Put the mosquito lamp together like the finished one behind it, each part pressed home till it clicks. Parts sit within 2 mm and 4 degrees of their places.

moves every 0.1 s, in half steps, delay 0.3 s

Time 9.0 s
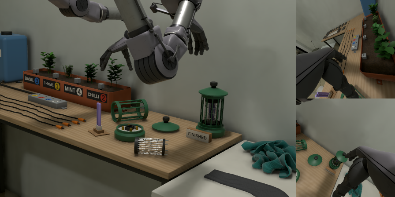C515 R532561618500600500562500578096t515488623i526605624m505606625r484606622l460602603e506556530 L469593709502600502600498497096t515512623i526395624m505394625r484394622l460398603e432526657

hold
L493504504504498498500t500497501i500503501m500504500r500504500l501503501
L483512511510496493500t500493501i499507501m500507500r501507500l501505503
L468518512516494487500t500490501i499510501m500510500r501510500l502507503
L454516512522494487500t500489500i499510500m500511500r501510500l501506503
L445510506524494486500t500490500i499510500m500511500r501511500l501505502
L436500498527494486500t500490500i499510500m500511500r501511500l501506502
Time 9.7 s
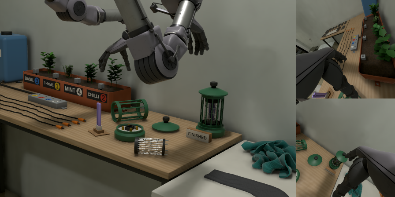C515 R532561618500600500562500578096t515488623i526605624m505606625r484606622l460602603e506556530 L466595711506600507600494499092t515507624i525400626m505399625r484399622l461402605e429530655

L432488490529494486500t500489500i499510500m500511500r501511500l502508502
L429480480529496486500t500488500i499510500m500511500r501511500l502509501
L433472473526498489500t500489500i499511500m500511500r501511500l502510501
L444468472522498491500t500490500i499511500m500510500r501510500l502510500
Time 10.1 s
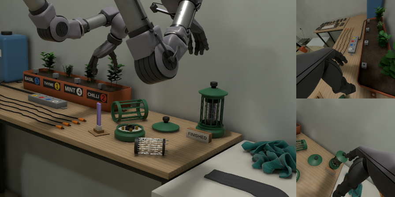C515 R532561618500600500562500578096t515488623i526605624m505606625r484606622l460602603e506556530 L454596712515595526599484501066t515494624i524413626m505413625r486413622l463410608e415547645

L457472477517498494500t500497500i500505500m500505500r500505500l501506500
L468478480513500495500t500498500i500504500m500504500r500503500l501505500
L480486488508500498500t500497500l501504500
Lt500495499i500504499l501504500
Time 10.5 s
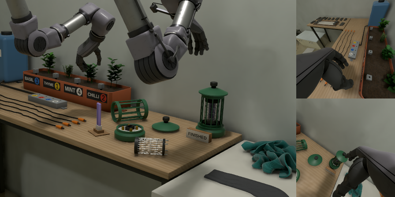C515 R532561618500600500562500578096t515488623i526605624m505606625r484606622l460602603e506556530 L440589707523587543597475499039t515481624i523427626m505426625r487426622l466422609e398559632

Lt501484497i499509498m500505499r500501500
Lt499500500i500500499m500500499
Lt500503501i500497501m500499500
hold
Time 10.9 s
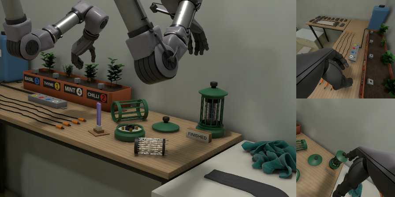C515 R532561618500600500562500578096t515488623i526605624m505606625r484606622l460602603e506556530 L437587705524585547596474498032t515477624i523430625m505429625r487428622l467427609e393561627

L497498504503502501500
L493496508507504505500t500501500
L487494513510506511500
L480492519514510515500
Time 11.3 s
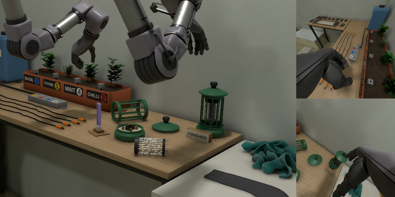C515 R532561618500600500562500578096t515488623i526605624m505606625r484606622l460602603e506556531 L437587705524585547597474498033t515477624i523429626m505429625r487428622l467428609e393561627

L477486525518512518500
L471480526522514522500
L465474529526518529500
L463466528528520537500
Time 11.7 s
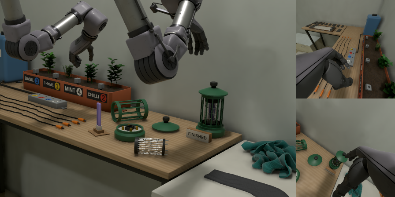C515 R532561618500600500562500578096t515488623i526605624m505606625r484606622l460602603e506556531 L433585709520582553598483490034t515478624i523429626m505429625r487428622l467428609e392562625

L458456528529520544500
L458444523530520550500
L456434520531522561500
L461428511530520568500
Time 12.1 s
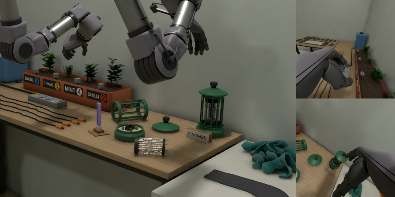C515 R532561618500600500562500578096t515488623i526605624m505606625r484606622l460602603e506556530 L425578716509574566596511475034t515478624i523429626m505429625r487428622l467428609e389563620

L466430504533518566500
L481448498541520555500
L502468490543528545500
L523486479537536542500
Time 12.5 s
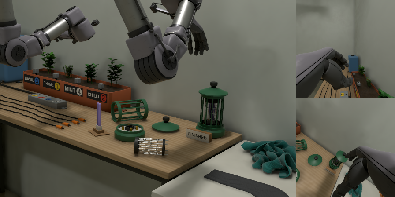C515 R532561618500600500562500578096t515488623i526605624m505606625r484606622l460602603e506556531 L415563720490557581575558468034t515478624i523429626m505429625r487428622l467428609e385564612

L539496471531546543500
L551498468528556537500
L560500463522566529500
L565514456508570529500
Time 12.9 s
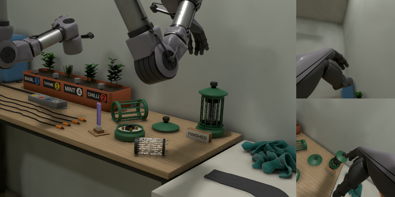C515 R532561618500600500562500578096t515488623i526605624m505606625r484606622l460602603e506556531 L417555718496528596542588476034t515478624i523429626m505429625r487428622l467428609e381565600

L559540448493566530500
L548568440477564534500
L528586439464552536500e459488472
L506598441456538538500e461488472
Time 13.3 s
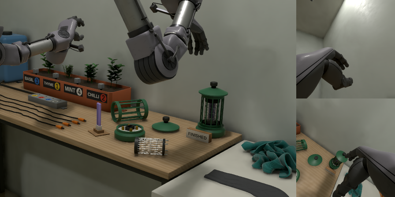C515 R532561618500600500562500578096t515488623i526605624m505606625r484606622l460602603e506556531 L432557709536522591506596474034t515478624i523429626m505429625r487428622l467428609e373563591

L484606441451526540500
L460602444449514541500
L443594448452502542500
L426588452455490543500
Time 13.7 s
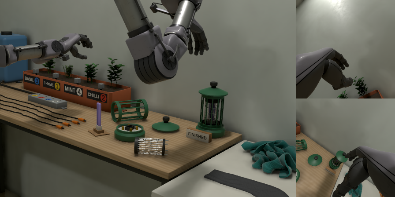C515 R532562618500600500562500578096t515488623i526605624m505606625r484606622l460602603e506556530 L437578694552558563467582453034t515478624i523429626m505429625r487428622l467428609e365561584

L418574456460480540500
L411558462465474538500
L410542467474472533500
L415528473482472531500
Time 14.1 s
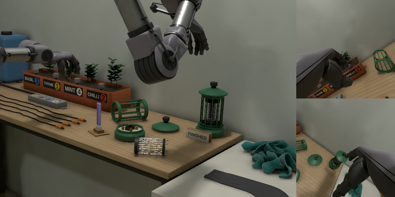C515 R532561618500600500562500578096t515488623i526605624m505606625r484606622l460602603e506556530 L423600682528589537448546428034t515478624i523429626m505429625r487428622l467428609e357557579

L420520475486470530500
L429510480490472525500
L441504485495476521500
L453500488499480516500
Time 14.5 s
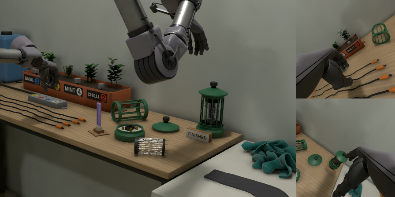C515 R532561618500600500562500578096t515488623i526605624m505606625r484606622l460602603e506556530 L402609674498598522457519412034t515478624i523429626m505429625r487428622l467428609e351553575

L466498490500484513500
L476498492500490509500
L487500497500494504500
hold
